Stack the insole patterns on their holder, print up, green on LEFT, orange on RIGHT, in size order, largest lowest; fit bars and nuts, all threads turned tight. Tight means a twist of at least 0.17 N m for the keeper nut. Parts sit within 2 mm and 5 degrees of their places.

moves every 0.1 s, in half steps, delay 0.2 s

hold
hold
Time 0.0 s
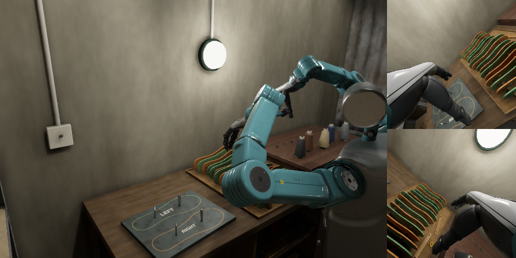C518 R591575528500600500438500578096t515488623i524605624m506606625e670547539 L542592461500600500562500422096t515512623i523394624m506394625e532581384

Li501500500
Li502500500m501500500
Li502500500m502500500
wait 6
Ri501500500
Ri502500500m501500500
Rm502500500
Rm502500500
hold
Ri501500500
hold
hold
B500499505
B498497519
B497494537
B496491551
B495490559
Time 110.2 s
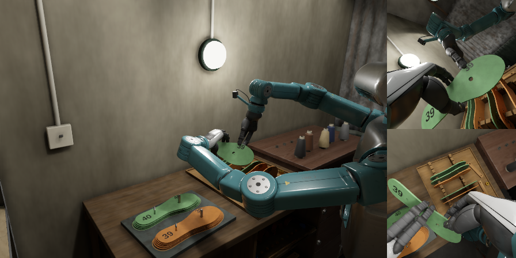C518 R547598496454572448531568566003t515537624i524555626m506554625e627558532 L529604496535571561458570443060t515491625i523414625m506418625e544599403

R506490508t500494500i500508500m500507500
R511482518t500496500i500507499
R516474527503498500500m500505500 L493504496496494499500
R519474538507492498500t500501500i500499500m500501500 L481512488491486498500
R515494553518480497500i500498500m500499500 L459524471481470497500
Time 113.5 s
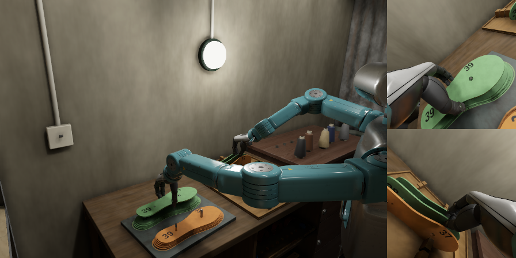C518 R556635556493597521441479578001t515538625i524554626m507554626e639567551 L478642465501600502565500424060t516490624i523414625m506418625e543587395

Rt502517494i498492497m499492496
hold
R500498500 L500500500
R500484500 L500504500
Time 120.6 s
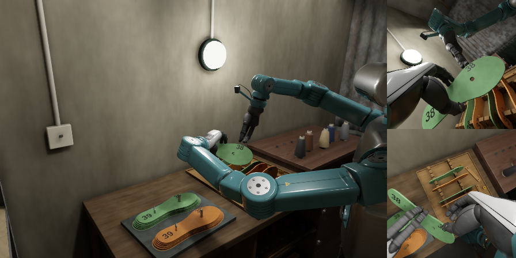C518 R551593502457574449528565570014t515532624i524561626m507561625e631555536 L526606495533574559466567435057t515491624i523417625m506421625e544599399

R557554526555444490500 L412552443459438495500
R561560527559440488500 L407552442456434496500
R563562526559438488500 L406554443456434496500
R563562526559440488500 L406554443456434496500
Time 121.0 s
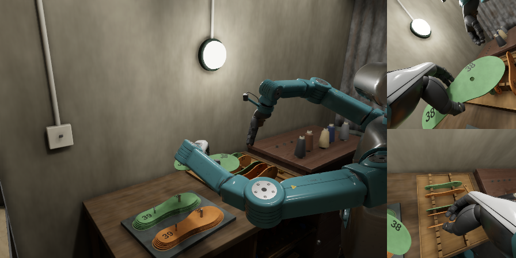C518 R563604508478592466501535594013t515532624i524561626m507561625e635553540 L507617484513589545501545411057t515491624i524417625m506421625e544593386

R563562526557440489500e515486508 L406556446456434496500e494462516
R558560522555444490500 L411558450459440495500e495468536
R552552519546452490500 L422558458466448496500
R535536512531468492500 L449546471474464499500
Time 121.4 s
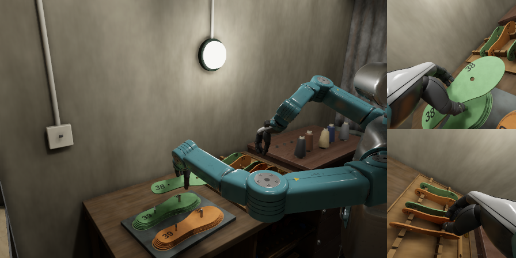C518 R577617515493600503459495591013t515532624i524561626m507561625e638551542 L487629471502599517546515412057t515491624i524417625m506421625e543586389

R519520506517482496500 L472530483484480500500
R509508502 L488514495
hold
L501500501499500501500
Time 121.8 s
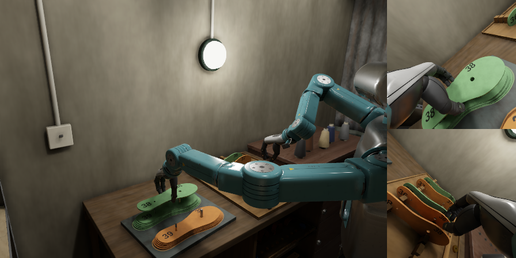C518 R583624518495597522441479578013t515532624i524561626m507561625e638551542 L477638465501600502565501424057t515491624i524417625m506421625e543586395

R500498500500500500500
hold
R499502499
R499512499 L500502500501500499500
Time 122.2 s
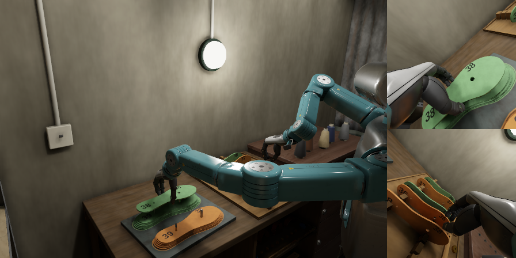C518 R584624518495597522441479578013t515532624i524561626m507561625e638550543 L477638465501600501565501424057t515491624i524417625m506421625e543586395

R500522500 L500504500503500497500
R501534499 L499506501503500497500
R501542499t500503500i500496500m500498500 L499506501
R500538500t500505500i500494500m500495500 L500508500501500499500
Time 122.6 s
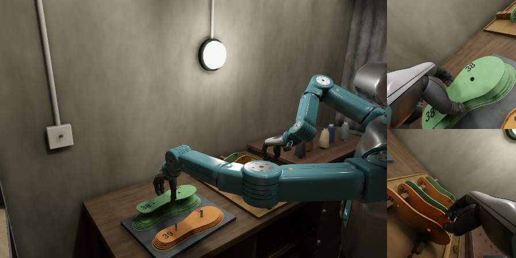C518 R584627518495597522441479578013t515532624i524561626m507561625e636553542 L477639465502600502565501424057t515491624i524417625m506421625e543587395

R500530500t500505500i500494500 L500510500i501508500
R500518500t500505500i500493499m500495500 L500512500
R500508500t500505500i500494499m500495500 L500512500
Rt500500499i500499500m500495500 L500510500
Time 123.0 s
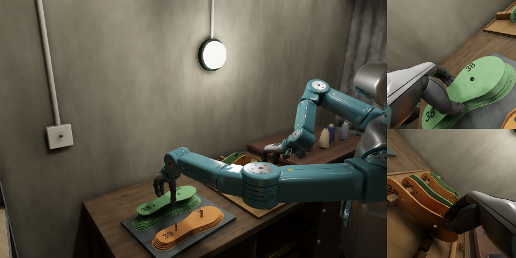C518 R584634518495597522441479578004t515537625i524555626m507556625e634557542 L477641465503600503565501424057t515491624i524417625m506421625e543588396

Rt500504498i499497499m500499499 L500506500
Rt501511496i498494498m499497498
Rt502517494i498491496m499494496
Rt502517494m499493496
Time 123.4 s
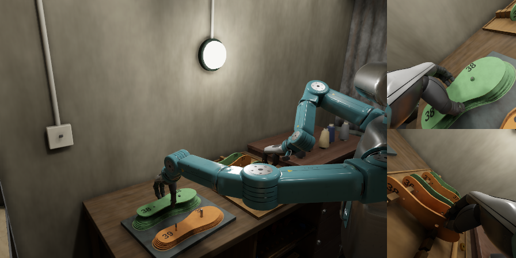C518 R584635518495597522441479578001t515538624i524554626m507554625e634558542 L477642465503600503565501424057t515491624i525417625m506421625e543589396

Ri498491496
L499500499
R500486500e502488494 L499506499
R500468500e510476495 L500512500t501488499i499506499m499506499
R499438499e523460501 L500518500t500496500i500502500m500502500
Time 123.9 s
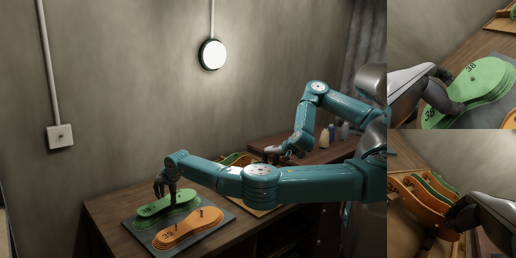C518 R584634518495597522441479578000t515539624i524553625m506554625e634557542 L477643465503600503565501424057t515491624i525417625m506421625e543589396

R499414499e531450501 L500520500t500501500i500499500m500499500
R497400497499504501500 L500514500i500499500m500499500
R491404495493510502500 Lt500501500i500498500m500498500
R472424489479522503500 Lt500502500i500497500m500497500
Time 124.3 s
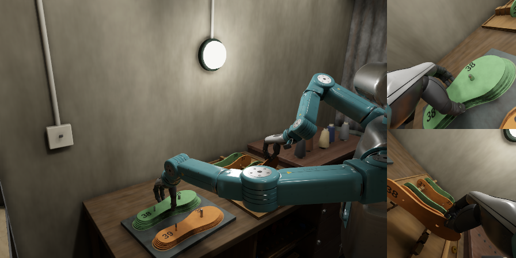C518 R583618518495598522442479578000t515539624i524553625m506554625e640547542 L477646465503600503565501424060t515493624i525415625m506419625e543591396

R455446479465536506500 L500494500t500505500i500494500m500493500
R441468470452548509500 L503470500500502500500t500509500i499491500m500488500
R433480464445556510500e466520478 L509444502504506501500t500501500i499499500m500496500
R431486463443560511500 L528428511514520502500t500503500i499497500m500494500
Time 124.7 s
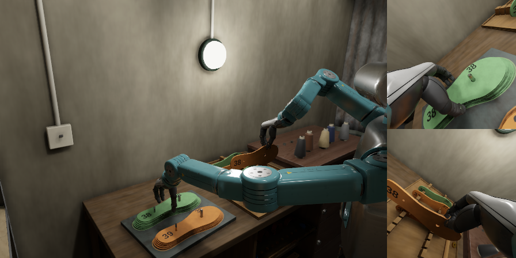C518 R575605513493600499463498593000t515539624i524553625m506554625e639546540 L477644465503600503565501424072t515497624i525409625m506412625e543590396

R431486463441560512500 L549424520524536506500t500503500i500497500m500495500
R431488463441560512500 L570424527534552506500i500496500e507500444
R432488462444560512500 L583422536542562507500
R438490464448556510500 L589422539546568509500
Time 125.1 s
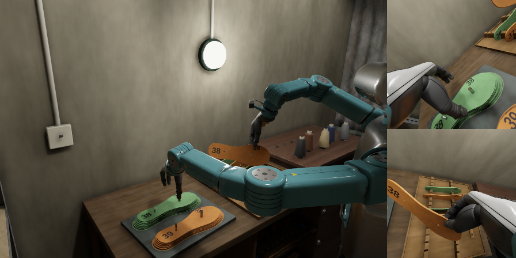C518 R559602503477590464505538592000t515539624i524553625m506553625e631553535 L486628469502598519544516412081t515501624i524405625m506405625e543587386

R447492469454548510500 L589422539547570510500
R466494481469532508500 L587422540547568510500
R482496490485516505500 L586424542547568507500
R493498496493506502500 L585432543544566507500
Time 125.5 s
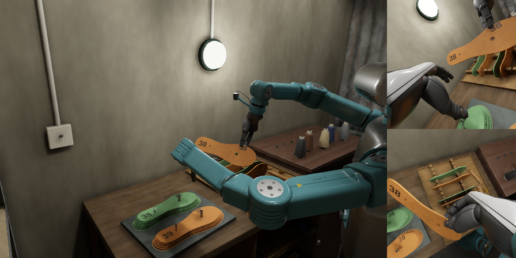C518 R547600496456574449530566569000t515539624i524553625m506553624e626558532 L505611478511587547497548412083t515502624i524405625m506405625e544593384

L579446546540560506500e497514567
L564474546530544505500e498510560
L546498541519528503500
L527512530508514499500
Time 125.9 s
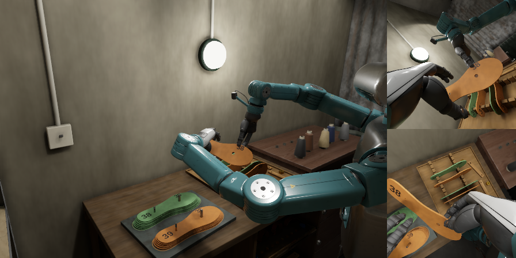C518 R546599496454572448531568566000t515539624i524553625m506553624e626559532 L522599488530573562462568438083t515502624i524405625m506405625e544596396

L514512518
L506508508
hold
hold
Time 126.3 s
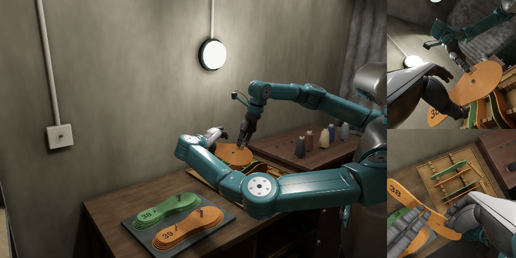C518 R546599496454572448531568566000t515539624i524553625m506553624e626559532 L526601492534571562458571443083t515502624i524405625m506405625e544598400

R500500500
Lt500497500i500503500m500503500
L500504503501498501500i500501500m500501500
L503508505502496504500t500492501i499504501m500504500
L506512508502496504500t500499500i500501500m500501500
L506514511503496503500t500494500i500503500m500503500
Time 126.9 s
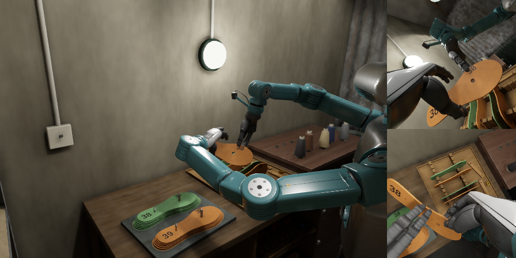C518 R546599496454572448531568566000t515539624i524553625m506553624e626559532 L527602493532571563458570443077t515498625i524407626m506407625e544599399

L504512511t500501500i500499500m500501500
L503508508t500498500i500501500m500502500
Lt500503500m501500500
Ri497490496m500494497 Lt500502500i500501500
